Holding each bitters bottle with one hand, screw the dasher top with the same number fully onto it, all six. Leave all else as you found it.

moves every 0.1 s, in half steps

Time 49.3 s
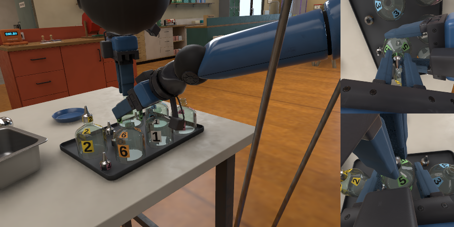C520 R470549402432552552560500580064e578490341 L472539401500600500532500405021e489489324

L500500500500618500500
L500500500500616500500
L502500499500616500500
L502500499500616500500
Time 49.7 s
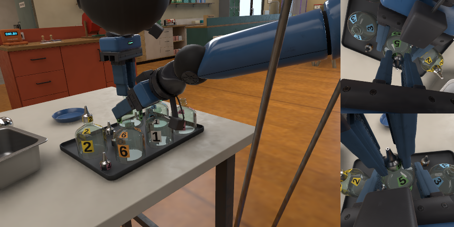C520 R470549403432552552560500580064e578490341 L472539401500600500446500416021e489489324

L502500499500618500500
L500500500500618500500
L500500500500616500500
L502500499498616501500
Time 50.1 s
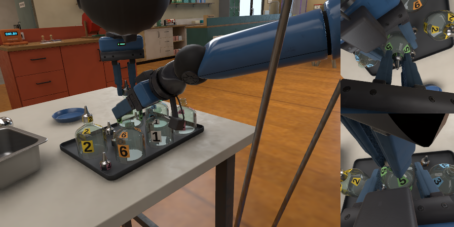C520 R470549403432552552560500580064e578490341 L472539401500600501400500490021e489489323

L502500499498616501500
L502500499500616500500
L502500499500618500500
L501500497500618500500
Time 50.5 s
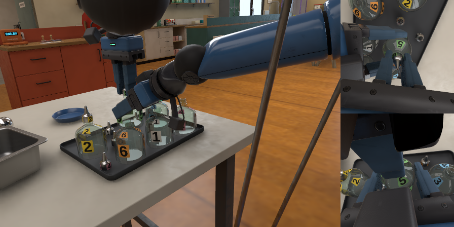C520 R470549403432552552560500580064e578490341 L472539401500600500430500572021e489489324

L501500497500616500500
L499500498500616500500
L500500500500608500500
L500500500500568500500
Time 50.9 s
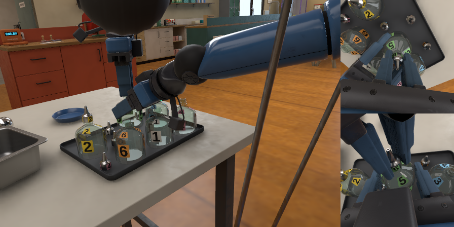C520 R470549402432552552560500580064e578490341 L472539401500600500509500600021e489489323

L502500499500524500500
hold
hold
L500500500500500500510
L500500500500500500507
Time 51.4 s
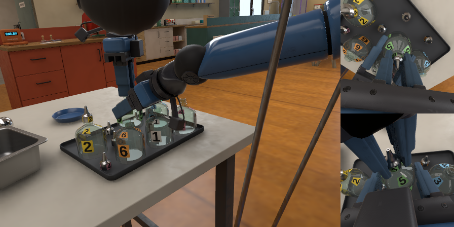C520 R470549402432552552560500580064e578490341 L472539401500600500520500598021e489489323

hold
hold
hold
hold
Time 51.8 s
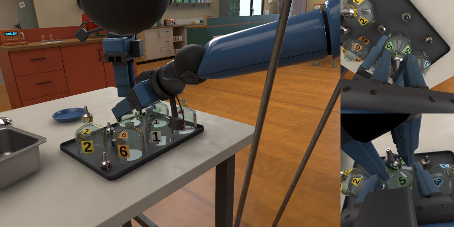C520 R470549403432552551560500580064e578490341 L472539401500600500520500598028e489489323

L501498497500474500500
L502498499500428500500
L500500500500398500500
L500500500500388500500
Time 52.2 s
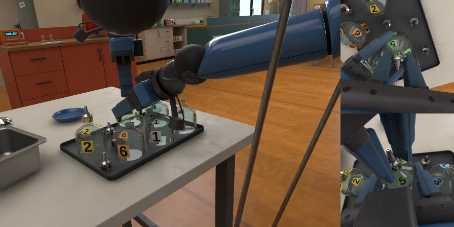C520 R470549403432552551560500580064e578490341 L472539401500600500474500596028e489489323

L500500500500386500500
L500498500500386500500
L500498500500388500500
L500500500500388500500
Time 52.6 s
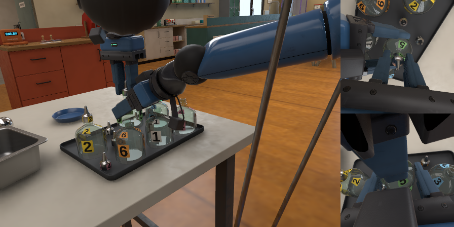C520 R470549403432552551560500580064e578490341 L472539401500600500409500542028e489489324

L500500500500386500500
L500498500500388500500
L500498500500388500500
L499500498500386500500
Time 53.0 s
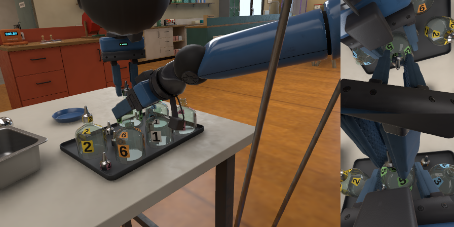C520 R470549403432552551560500580064e578490341 L472539401500600500409500458028e489489324

L499500498500388500500
L499500498500388500500
L500498500502386499500
L500498500502388499500
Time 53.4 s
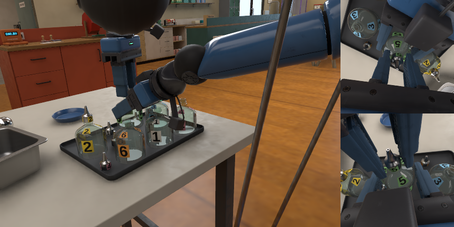C520 R470549403432552551560500580064e578490341 L472539401500600500473500404028e489489324

L500500500500388500500
L500500500500388500500
L502500499500386500500
L501500497500386500500
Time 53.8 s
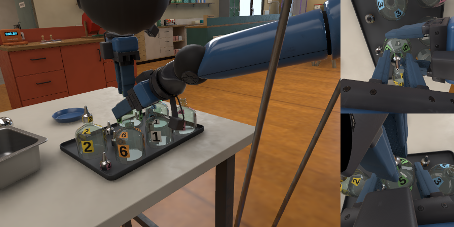C520 R470549403432552551560500580064e578490341 L472539401500600500556500417028e489489324

L501500497500388500500
L500498500500388500500
L500498500500414500472
L500500500500460500500
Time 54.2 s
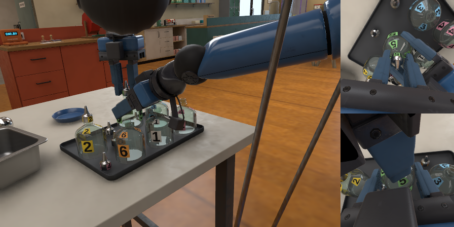C520 R470549403432552551560500580064e578490341 L472539401500600500598500481028e489489324

L502500499500490500500
hold
hold
hold
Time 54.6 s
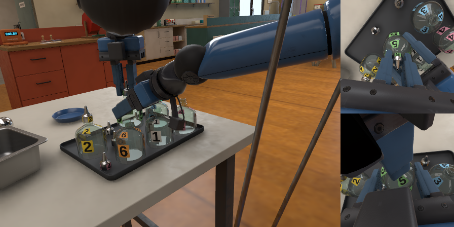C520 R470549403432552552560500580064e578490341 L472539401500600500599500485021e489489324

L500498500500524500500
L500500500500568500500
L500500500500598500500
L500500500500606500500
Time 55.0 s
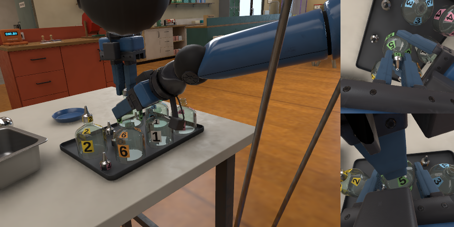C520 R470549403432552552560500580064e578490341 L472539401500600500583500444021e489489324

L500500500500608500500
L500500500500608500500
L500500500499606498500
L502500499499606498500
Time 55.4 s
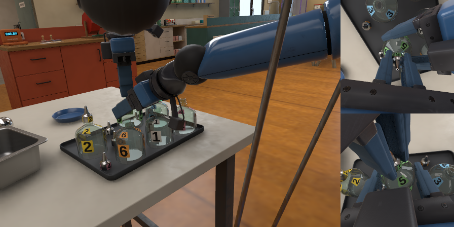C520 R470549403432552552560500580064e578490341 L472539401500600500516500401021e489489324

L502498499500608500500
L502498499500608500500
L502500499499606498500
L500500500499606498500
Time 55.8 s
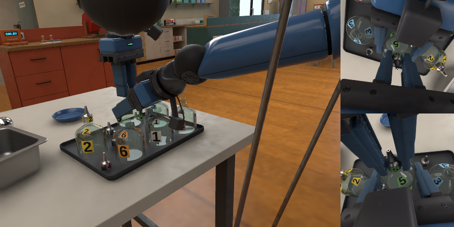C520 R470549402432552552560500580064e578490341 L472539401500600500439500421021e489489324

L500500500500608500500
L502500499500608500500
L502500499500608500500
L502498499500608500500
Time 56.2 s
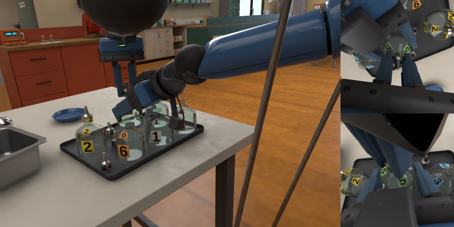C520 R470549403432552552560500580064e578490341 L472539401500600500400500492021e489489324

L502498499500608500500
L502500499500606500500
L502500499499606498500
L500500500499608498500
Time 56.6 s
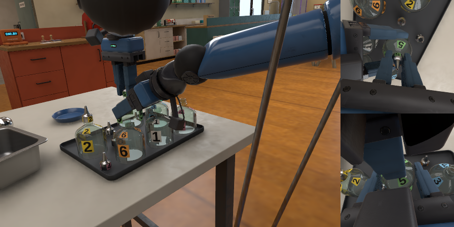C520 R470549402432552552560500580064e578490341 L472540401500600500426500567021e489489324

L499498498500608500500
L501498497500608500500
L501500497500608500500
L501500497500608500500
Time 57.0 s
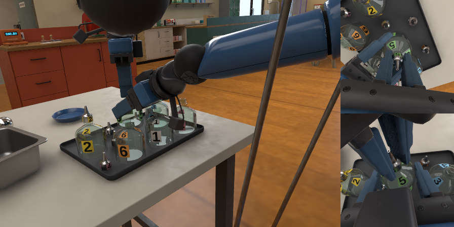C520 R470549403432552552561500579064e578490341 L472540401500600500499500600021e489489323

L499500498500584500500
L500500500500540500500
hold
hold
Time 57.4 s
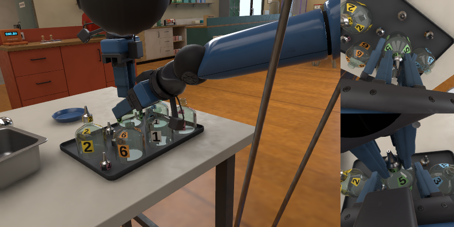C520 R470549403432552552561500579064e578490341 L472540401500600500536499593021e489489323

L501500497500502500510
L501500497500502500507
hold
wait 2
L500498500
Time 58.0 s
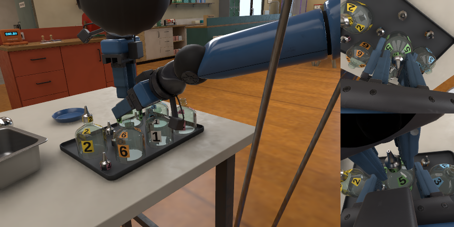C520 R470549403432552551560500580064e578490341 L472540401500600500536500593028e489489323

L500498500500492500500
L500498500500456500500
L501498502500416500500
L501500502500398500500
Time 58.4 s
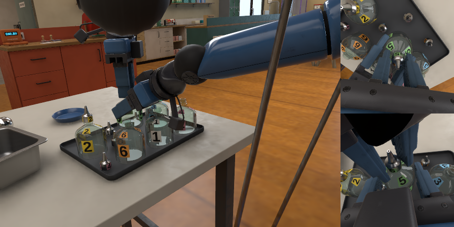C520 R470549403432552551560500580064e578490341 L472540401500600500503500600028e489489323

L500500500500404500472
L499500498500440500500
hold
L500498500
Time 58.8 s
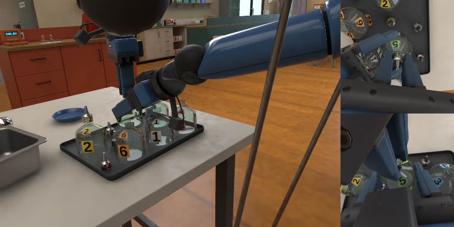C520 R470549402432552551560500580064e578490341 L472540401500600501458499591021e489489323

hold
hold
L502500499500506500500
L502500499500538500500
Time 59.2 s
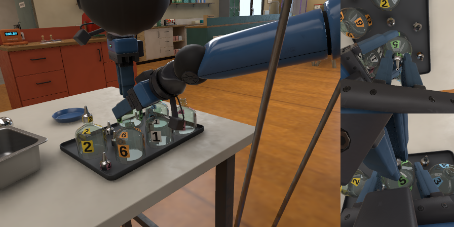C520 R470549403432552552561500579064e578490341 L472540401500600501463499593021e489489323

L499500498498574501500
L499498498498590501500
L502498499500586500500
L501500497500554500500
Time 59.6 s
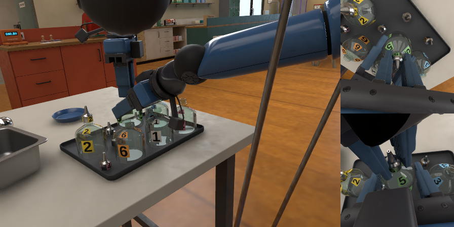C520 R470549403432552552561500580064e578490341 L472540401500600500523500597021e489489324

L499500498500518500500
hold
hold
R500500500500500500510
R500500500500500500508
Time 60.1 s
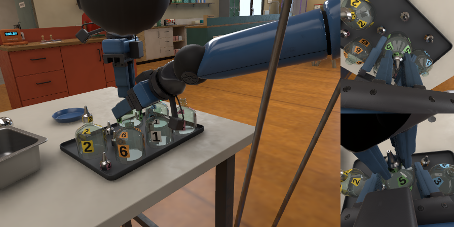C520 R470549403432552552561500580064e578490341 L472540401500600500526500597021e489489323

hold
hold
hold
hold
R505496496 L501504502
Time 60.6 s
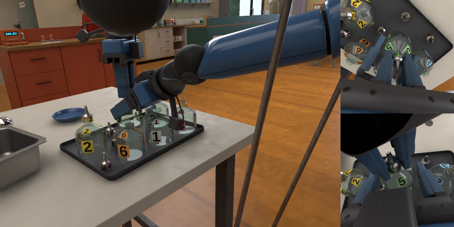C520 R470549403432552552561500580072e578490341 L472540401500600500526500597021e489489323

R515488489 L500516500
R522484484 L502522499
R524482482 L502522499
R518484486 L499518498
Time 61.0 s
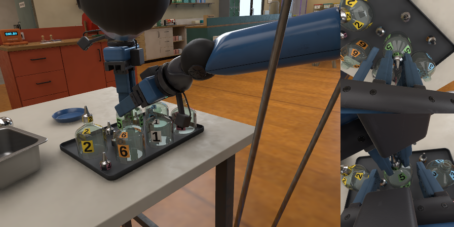C520 R474546400432552552560500580072e584492338 L472544401500600500526500597021e489489323

R508492493 L499516498
L500512500500500500511
hold
R500500500
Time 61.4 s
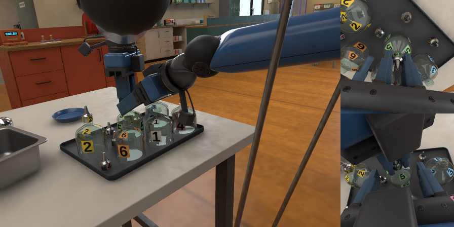C520 R475545399432552552561500580072e585492338 L472547401500600500526500597021e489489323

hold
hold
hold
R512494498 L503482501500476500500
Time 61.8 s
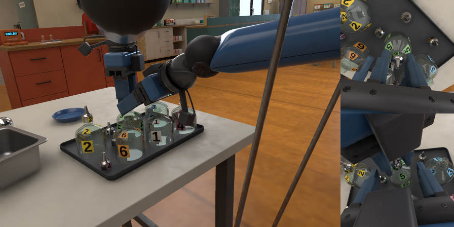C520 R475545399432552552561500580072e585492338 L472547401500600500526500597032e489489323

R531486498 L506452506500434500500
R545484509 L519446519500406500500
R550490530 L539466536500398500500
R548496545 L549484549500398500500
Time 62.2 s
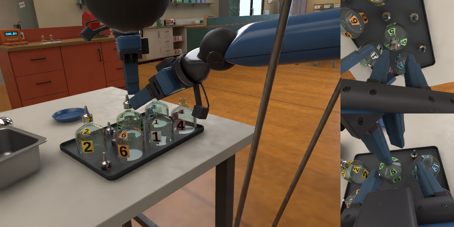C520 R484542401432552552560500580072e593493335 L476538405500600500464500593032e490488327

R544500547 L554498556499398498500
R539500542 L551506553499400498500
R530502534 L537522536500410500500
R521502527 L519532519500428500500
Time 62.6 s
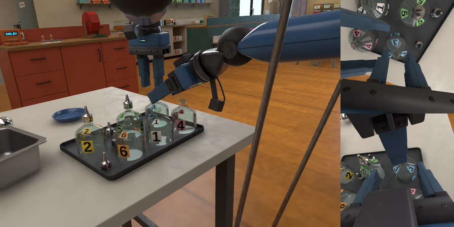C520 R493543411432552551560500580072e595493334 L487540416500600500411500545032e492484336

R511500515 L506520506502460499500
L503504501502488499500
hold
hold
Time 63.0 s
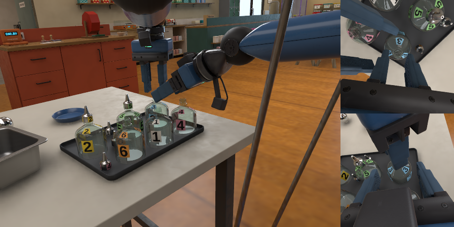C520 R494543412432552552560500580072e595493334 L488542417500600500404500528032e493484337

L499512498
R500500500 L499522498
L500522500
L498518501500500500468
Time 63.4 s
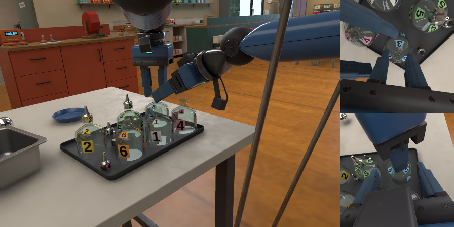C520 R494543412432552552561500580072e595493334 L488546417500600500404500528032e493484337

L500510500
hold
hold
hold
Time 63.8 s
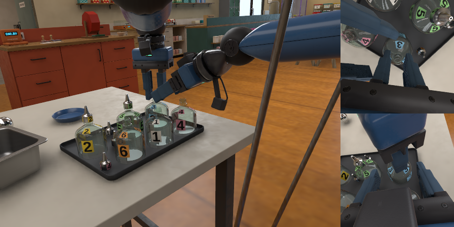C520 R494543412432552552561500580072e595493334 L488548417500600500404500528019e493484337

hold
R498502501 L500496500
R487510511 L500484500
R475518519 L500468500
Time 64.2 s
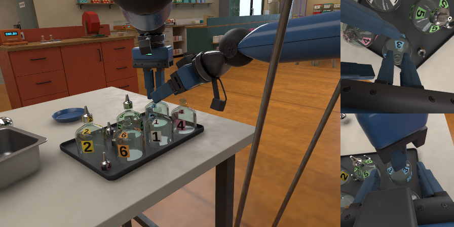C520 R493544413432552552561500580072e593493336 L488546417500600500404500528017e493484337

R473522519 L498464501
R476520518 L498466501
R482514514 L500478500
R485510511500500500460
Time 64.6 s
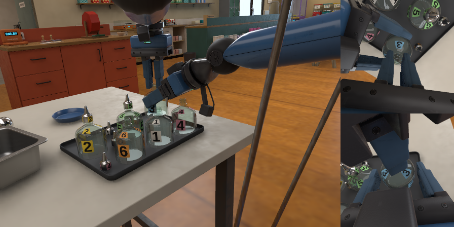C520 R487548418432552552561500580072e587492341 L487540417500600500404500528017e493484337

R491506505500500500460
R498502501500500500460
R502500499
hold
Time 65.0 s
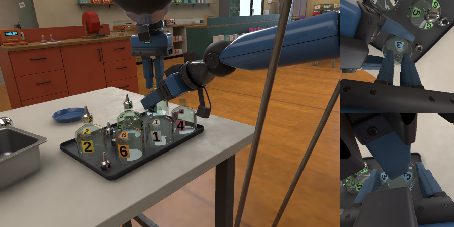C520 R486549418432552552561500580065e585492342 L488540417500600500404500528017e493484337

R500498500500500500460
R500500500500500500490 L499500498500500500514
R500500500500500500490
R500498500500500500490
hold
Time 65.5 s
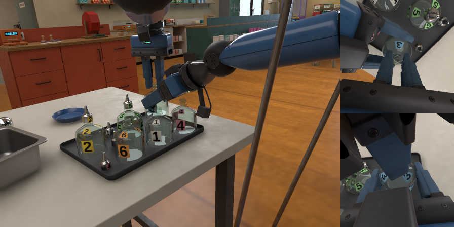C520 R486549418432552552560500580064e585492342 L488540417500600500404500528027e493484337

hold
hold
L500494500
L496472495
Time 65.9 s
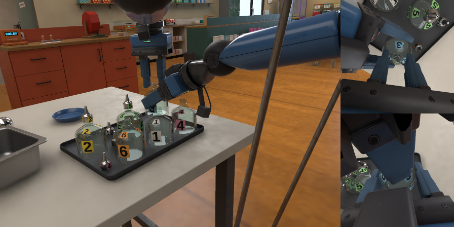C520 R486549419432552552561500580064e585492342 L487538417500600500404500528031e493484337

L487454485500502500500
L466466460500508500500
L444486436500514500500
L434498425500516500500
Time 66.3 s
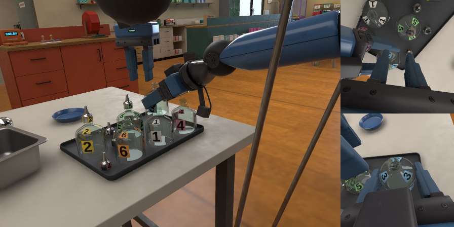C520 R486549419432552552560500580064e585492342 L478532407500600500406500535031e491487330

L433500423500516500500
L433506423498516501500
L438516432498514501500
R502500499 L461548458498510501500
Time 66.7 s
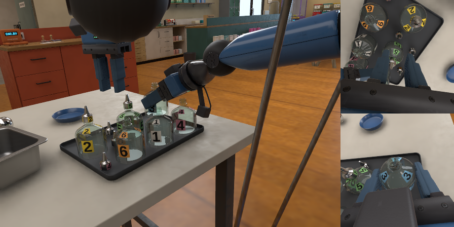C520 R486549418432552552560500580064e585492342 L464535392501600500411500545031e489490318

L487578485
L499580498
L500568500
L500556500
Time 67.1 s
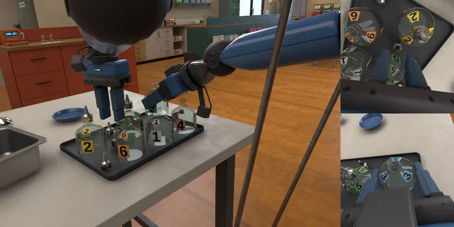C520 R486549419432552552561500580064e585492342 L464552391500600499411501546031e489491315

L502542499
L502522499
hold
hold
hold
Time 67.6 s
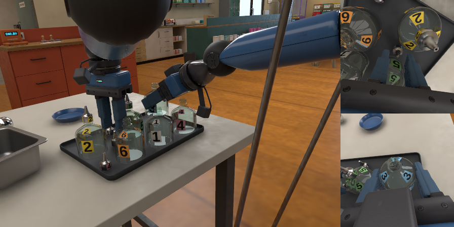C520 R486549418432552552560500580064e585492342 L464556391500600499411500546031e489491315

L500500500
L500494500
L500468500500496500500
L500446500500486500500
L500456500500450500500
